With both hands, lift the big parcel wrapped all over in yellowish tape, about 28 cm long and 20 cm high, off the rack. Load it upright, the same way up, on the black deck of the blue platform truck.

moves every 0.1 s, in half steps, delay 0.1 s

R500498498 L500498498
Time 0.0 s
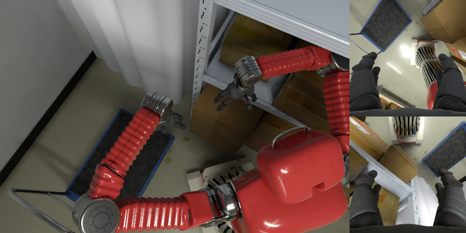C571 R554741345500600500404500473126t518426647i518574647m482574647r482426647e632698363 L483731314500600500596500527126t518574647i518426647m482426647r482574647e447668240

Rt500498499i500503499m500503499r500497499
Rt500490495i500510495m500510495r500490495
Rt500481488i500520489m500520489r500480489
Rt500477483i500524484m500524484r500476484
Rt500482485i500520486m500520486r500480486
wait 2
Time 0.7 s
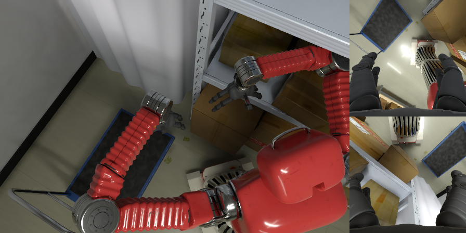C571 R554741345500600500404500473126t518401629i518599631m482599631r482401631e632698363 L483731314500600500596500527126t518574647i518426647m482426647r482574647e447668240

hold
R502498500
R507500510504496500500 L502500498502498498500t500496500i500504500m500504500r500496500
R514504521508490501500 L502506498504496494500t500493500i500508500m500508500r500492500
R523512540514482503500 L500516496505492490500t500490500i500510500m500510500r500490500
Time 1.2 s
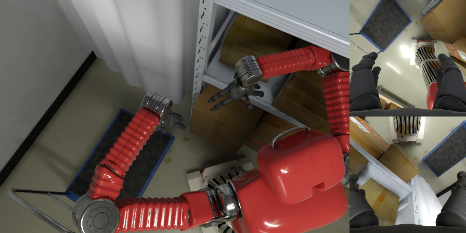C571 R555741348500600503405500470126t518399627i518602629m482602629r482398629e634698363 L483732314502600501596498528124t518570647i518430647m482430647r482570647e446669239

R532518560518476503500 L500524496509488485500t500489500i500510500m500510500r500490500
R539522573522470502500 L500530496511486481500t500491500i500510500m500510500r500490500
R544522579524468504500 L500532498511484479500t500493500i500511500m500511500r500489500
R546522583522466504500 L502536498511482479500t500495500i500511500m500511500r500489500
R551522589520466503500 L506538502512482477500t500495500i500510500m500510500r500490500
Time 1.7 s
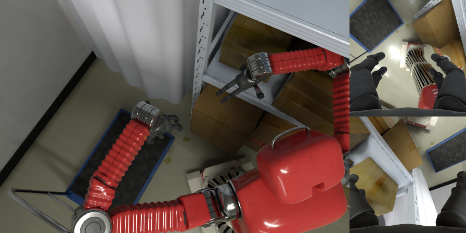C571 R565747368493598520416505446126t518399627i518602629m482602629r482398629e649704363 L484740314518598512589479540094t518556647i518446647m482446647r482554647e439685232

R551522593520468503500e573520487 L509540507512482475500t500494500i500504500m500504500r500496500
R553520594518468501500 L509542511512480473500t500493500i500503500m500503500r500497500
R555518596512468499500 L515542515512478473500t500499500i500507500m500507500r500493500
R555516598508470499500 L520544521512476471500t500490500i500523498m500523498r500477498
R555512596504474498500 L520544527510476471500t500501500i500500499m500500499r500500499
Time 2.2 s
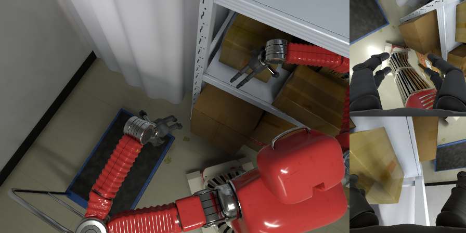C571 R578753394484594529435512425126t518399627i518602629m482602629r482398629e666710360 L487752318537588528572453551075t518549647i518458647m482458647r482542647e433716228

R555508592498478494500 L524546532510476471500t500498500i500494500m500494500r500506500
R551502589489482491500 L529544538510474471500
R548498583485488487500 L533542544510474471500
R546492577479492485500 L536540552508476473500
R541488567475496484500 L534536552506478475500
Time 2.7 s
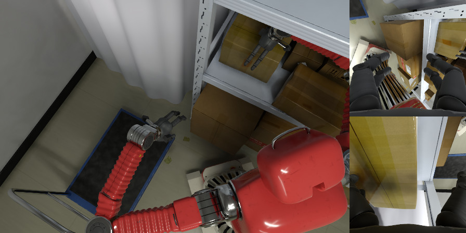C571 R591754418489598515448508415126t518399627i518602629m482602629r482398629e663711361 L496764330550573545544433560079t518547647i518453647m482453647r482547647e434733229

R527490546479500487500 L525524540505484482500
R516490525487500491500 L518514525503490488500
R509492507496500494500 L509504511
L504498502
hold
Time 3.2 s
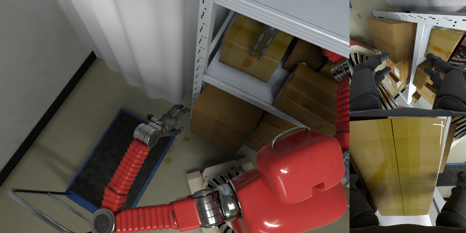C571 R595753424496600504449502414126t518399627i518602629m482602629r482398629e653709363 L500768337553567551532428561079t518547647i518453647m482453647r482547647e436741232

hold
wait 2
R500496498 L502496498
R500494498
L502496498
hold
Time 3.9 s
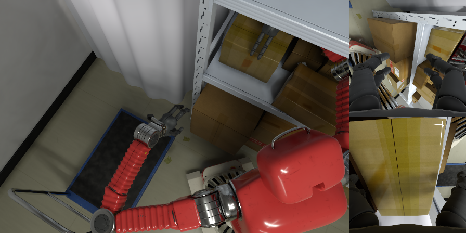C571 R595753424497600504449502414126t518399627i518602629m482602629r482398629e653708363 L500767337553567551532428561079t518547647i518453647m482453647r482547647e436741232

L500496498
hold
R504500500
R510508505498496500500
R515520507494496502500
R511532507490496507500e500514500
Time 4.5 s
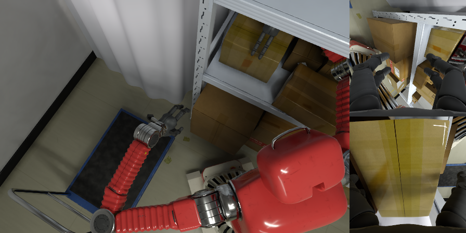C571 R597755425496600502450500413126t518399627i518602629m482602629r482398629e653710363 L500767337553567551532428561079t518547647i518453647m482453647r482547647e436741232

R506534506489498509500
R504526502488500507500
R502528500
R500530494
R495530488
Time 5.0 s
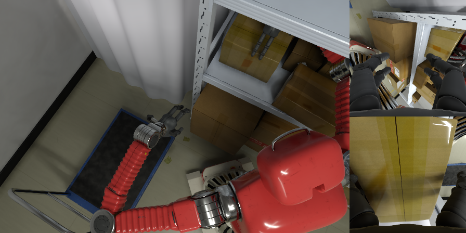C571 R597758425494600501451498413126t518398626i518602629m482602629r482396627e653711363 L500767336553567551532428561079t518547647i518453647m482453647r482547647e436741232

R493526484
R491524481t500502502
R488524475t500503502r500504503
R484522469t500505502
R481522465r500505504
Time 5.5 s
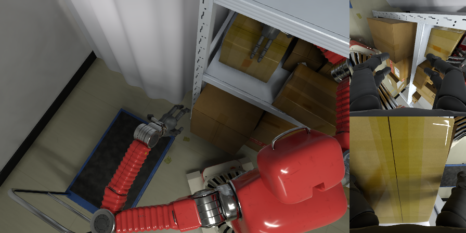C571 R595759423495600502451499413126t518396626i518602629m482602629r482395627e655711363 L500767336553567551532428561079t518547647i518453647m482453647r482547647e436741232

R486510475490500505500t501506503r500505504
R497490490500500500500t501505502
R504474504502500500500t501504502r500505504
R509466511500500502500r500502502
R509472509t500498499r500499499
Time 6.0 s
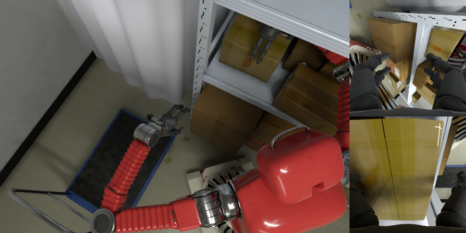C571 R595755422497600505451503413126t519402628i518602629m482602629r482400631e656709363 L500767337553567551532428561079t518547647i518453647m482453647r482547647e436741232

R504484506r500497498
Rt499497499
hold
hold
R509500509
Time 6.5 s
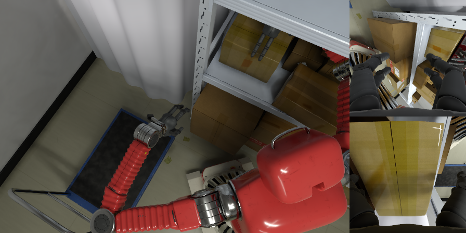C571 R595753423496600504451502413126t518399627i518602629m482602629r482397629e655709363 L500767337553567551532428561079t518547647i518453647m482453647r482547647e436741232

R516504523
R516510525
R513514519
R511520511496502500500r500498498
R509530507490502505500r500496496e492510503
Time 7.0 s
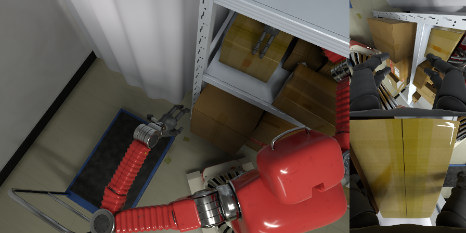C571 R598756427496600504451501413126t518401629i518602629m482602629r482401632e653710363 L500767336553567551532428561079t518547647i518453647m482453647r482547647e436741232

R506536504483500509500t501498498
R506538498479500510500t501498498r500496496
R500536494480500507500r500497497
R495534486
R490532479t500502500
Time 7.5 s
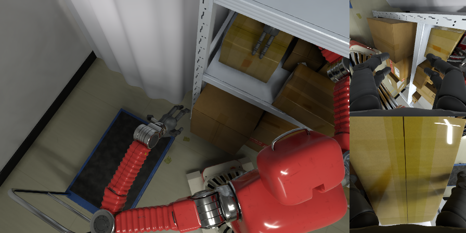C571 R598759427494600499451496413126t518396626i518602629m482602629r482396627e651711364 L500767336553567551532428561079t518547647i518453647m482453647r482547647e436741232

R486530473484500507500r500500499
R482528467t501504501r500501500
R477524464
R477524462485498509500t500503501r500502501
R477522466
